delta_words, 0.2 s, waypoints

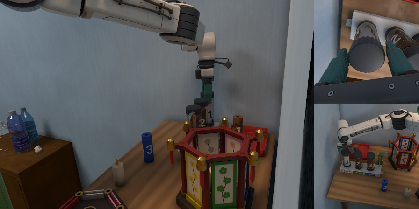R 189 309 976, 0 100 0, -8 0 -100, 67. Base. Camera 490, -3 32 95, 100 9 0

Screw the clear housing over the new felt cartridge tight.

R near 1 ccw 22 B500500500
